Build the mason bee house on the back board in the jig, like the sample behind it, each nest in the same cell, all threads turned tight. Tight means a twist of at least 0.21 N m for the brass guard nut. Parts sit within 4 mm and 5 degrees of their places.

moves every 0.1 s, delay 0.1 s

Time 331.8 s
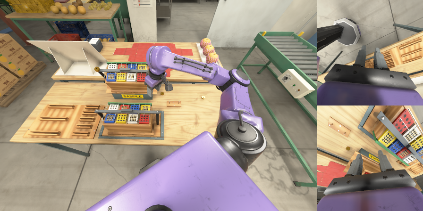C556 R496610345485598511435499424047e582582334 L387588238500600500422500562026e387575165 E469557

R538506528503473504500e546483472
R535510529503473505500
R531515532503474505500
R527520533502474505500
R521525534502474505500
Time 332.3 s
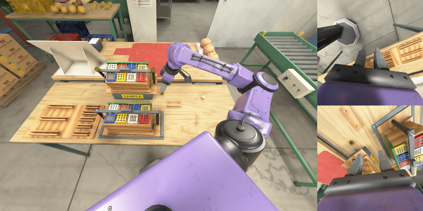C556 R511614358476597508469500405047e601577323 L387588238500600500422500562026e387575165 E469557

R515529534502473505500
R509535534502476504500
R503540535501482503500
R497547537501489502500
R491554540e475527516
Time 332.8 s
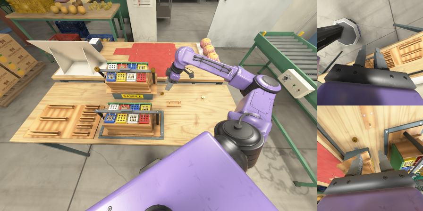C556 R515626370470595501496500400047e602578322 L387588238500600500422500562026e387575165 E469557

R486558542
R484560541
R484554537
R487544529
R490530520
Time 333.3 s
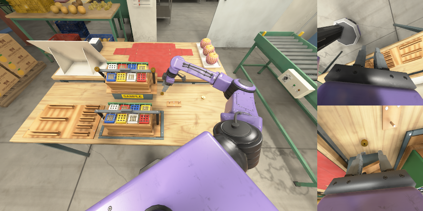C556 R510647385469595500499499400047e591589328 L387588238500600500422500562026e387575165 E469557

R494516511
hold
hold
hold
hold
R500500500
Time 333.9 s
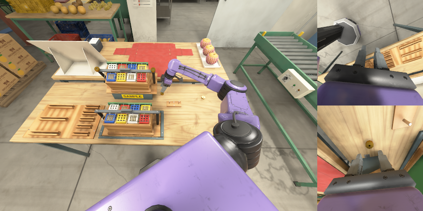C556 R508653389469595501499500400047e585592331 L387588238500600500422500562026e387575165 E469557

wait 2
R501506500500504500500
R501511499500507500500
R501518499500511500500
R501520499500513500500e503507496
R502522500500514500500e502508496
R502522500500513500500e501509497
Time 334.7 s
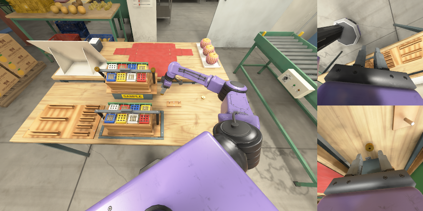C556 R508658389469595504488500401047e586594330 L387588238500600500422500562026e387575165 E469557

R501522500500509500500
R501522500
R500517500
hold
hold
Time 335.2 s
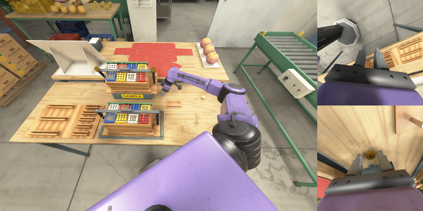C556 R509666389470595507478500402047e585596329 L387588238500600500422500562026e387575165 E469557

hold
hold
R500500500500500500460
R500500500500500500460
R500500500500500500471
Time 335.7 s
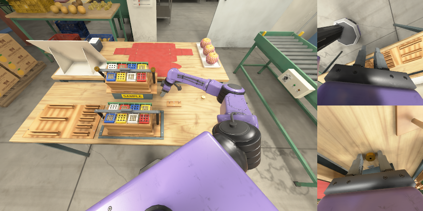C556 R509666389470595507478500402029e585596329 L387588238500600500422500562026e387575165 E469557

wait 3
R502495499
R503490499
R506482499
R507477498
R508474498
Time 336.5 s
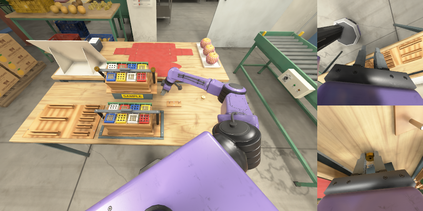C556 R510663389470595507478500402025e587594329 L387588238500600500422500562026e387575165 E469557

R508473498
R506472499
R503469499e507491498
R501458497e506490499
R499446494
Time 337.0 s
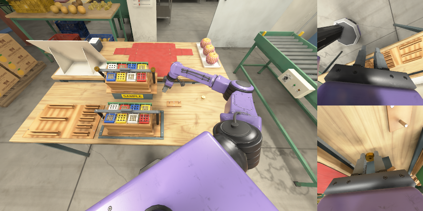C556 R512654388470595507478500402025e590590328 L387588238500600500422500562026e387575165 E469557

R499436488
R497430482500499500500
R495432472
R492435463499498500500e512481495
R489444452499497500500e510485495
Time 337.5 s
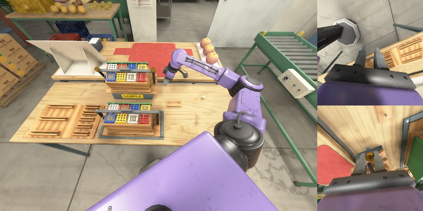C556 R511631384470595508478501402025e594583328 L387588238500600500422500562026e387575165 E469557

R485452444499497500500
R481463438499496499500
R477472434
R472481432499496499500
R466487432e486500510
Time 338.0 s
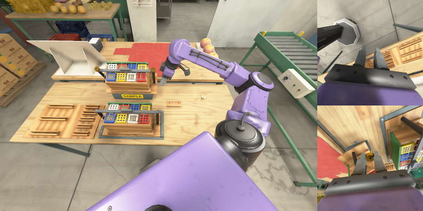C556 R505612361470595506482501402025e597577326 L387588238500600500422500562026e387575165 E469557

R461490434499496500500e476504516
R456493436499496500500e467506521
R450493442500496500500e454505526
R445493446500496500500e445503528
R440493453500496500500e435500528
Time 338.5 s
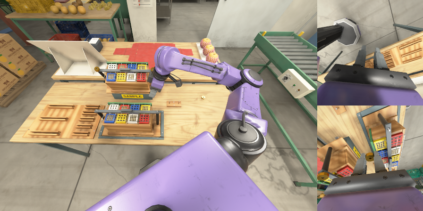C556 R491608338470595505486500401025e588579332 L387588238500600500422500562026e387575165 E469557

R436492459500496500500e426498524
R433492466500496500500e424496519
R430492472500496500500e420494512
R428493479e420494505
R426493485500497500500e422495499
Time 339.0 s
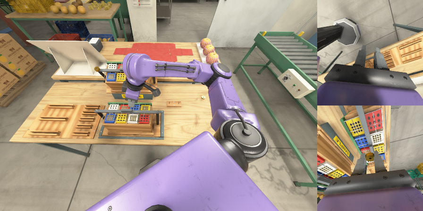C556 R464605321471596503492501400025e554577341 L387588238500600500422500562026e387575165 E469557

R424492491500497501500e425494493
R424492497500496501500e427494487
R424493501e431494482
R426497505e434498477
R435510507501498501500
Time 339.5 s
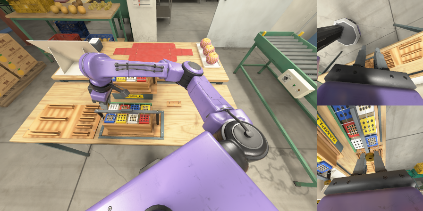C556 R435602318472596501496500400025e526574336 L387588238500600500422500562026e387575165 E469557

R448523508
R466531506500498501500
R482531505500498501500
R494527503e499518497
R499522502
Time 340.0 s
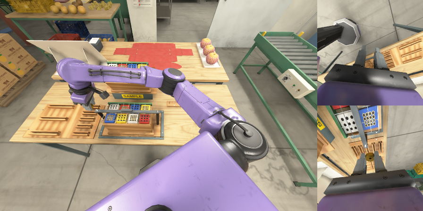C556 R418611320471596501499500400025e515579330 L387588238500600500422500562026e387575165 E469557

R501515501
hold
hold
hold
hold
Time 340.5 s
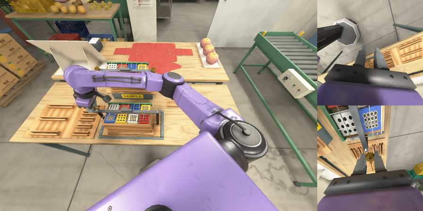C556 R418615320471596501499500400025e516581330 L387588238500600500422500562026e387575165 E469557

hold
R500500500
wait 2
R500501503500500502500
R499502507
R499504510500500503500
R499504510
R500506507
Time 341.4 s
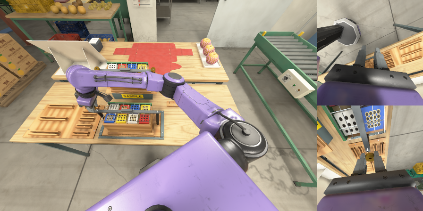C556 R418616322469595501499500400025e516582330 L387588238500600500422500562026e387575165 E469557

R500506504
R500507502
R500507500
R500508500
R500508500
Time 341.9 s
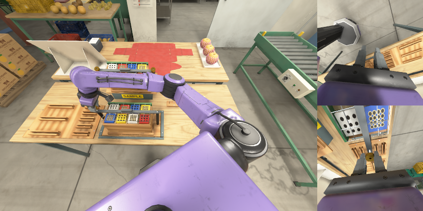C556 R418619323468595501499500400025e517584331 L387588238500600500422500562026e387575165 E469557

R500507500e501506499
R501507500e501507499
R500508500
R500508500
hold
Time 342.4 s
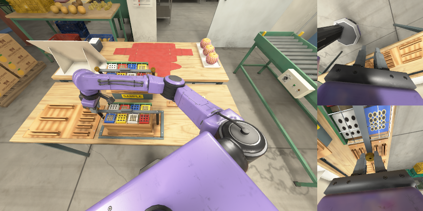C556 R418622323468595501499500400025e517586330 L387588238500600500422500562026e387575165 E469557

R500503500500501500500
R500503500500508500500
R500503500500516500500
R500503501500522499500e497496499
R500503501500525499500
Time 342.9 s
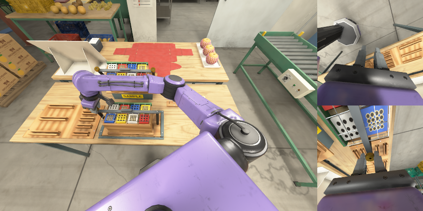C556 R418622323468595504490501400025e517585331 L387588238500600500422500562026e387575165 E469557

R500503501500526499500
R500503501500525500500
R500503501500519500500
Re498499499
hold
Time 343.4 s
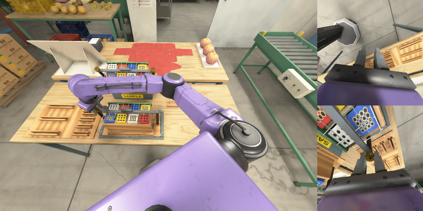C556 R418622323471595513461500408025e516582331 L387588238500600500422500562026e387575165 E469557

hold
hold
hold
R500503501500500499513
hold
hold
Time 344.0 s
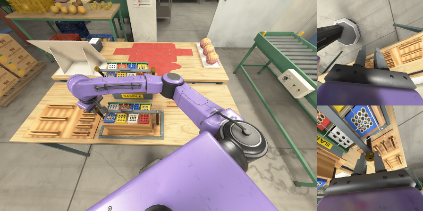C556 R418622323471595514459501409025e515582330 L387588238500600500422500562026e387575165 E469557

hold
R500494499
R500485499
R506473502500499500500e504487504
R518462506499497499500e512484509
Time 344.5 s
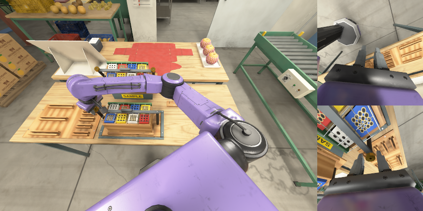C556 R418621323472595514459501409038e515580330 L387588238500600500422500562026e387575165 E469557

R535461511499495498500e528487516
R552469516499492498500e544489522
R565482520499490497508e555497523
R572492523498489496500e563503521
R574499523498488496500e568505517
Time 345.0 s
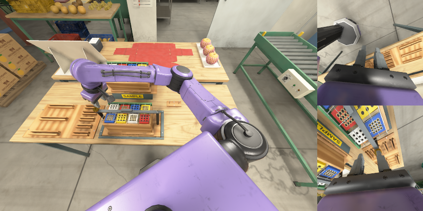C556 R433609328472596511467501406046e531577338 L387588238500600500422500562026e387575165 E469557

R575502523498488495500e570506512
R575504523499488495500e571505507
R576503523499489495500e569505501
R576504523499489495500e569506496
R576503523499488495500e569504491
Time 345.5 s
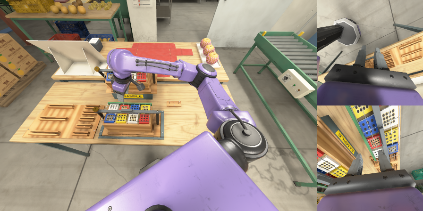C556 R459609337476597506480501402046e553579341 L387588238500600500422500562026e387575165 E469557

R576504523499488495500e566501487
R575503523499488495500e565498483
R575504524499488495500e562496479
R575503524499488495500e560495475
R576503524500488495500e558494471
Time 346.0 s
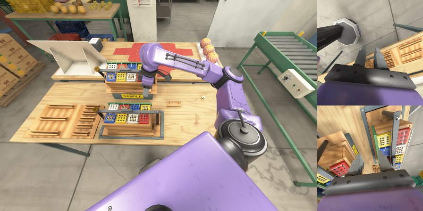C556 R487610346480598502495501400046e578580336 L387588238500600500422500562026e387575165 E469557

R576503524500489496500
R576503524500489496500
R576503524500489496500
R576503523500488495500
R575503524501488495500
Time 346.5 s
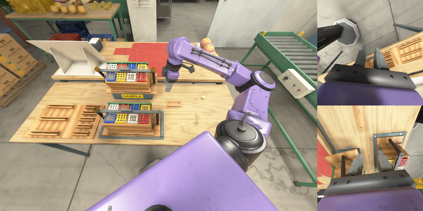C556 R519611357486599499512500401046e603575322 L387588238500600500422500562026e387575165 E469557

R575505524501488495500
R574507524501489496500
R574510524501489496500
R574513523501489496500
R573517523501489496500
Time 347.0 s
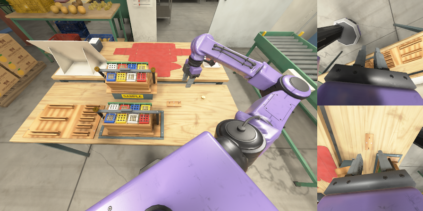C556 R545613365491600498526500404046e612570311 L387588238500600500422500562026e387575165 E469557

R571522523502489496500e511489479
R568529522502489496500
R565536522502490496500
R559544520502491496500
R552553517502493497500
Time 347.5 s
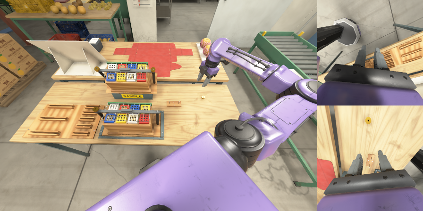C556 R574624375497600499541500409046e617566303 L387588238500600500422500562026e387575165 E469557

R542560514502494498500
R531565510
R520561507501497499500
R511552504501498499500
R504536502501498499500
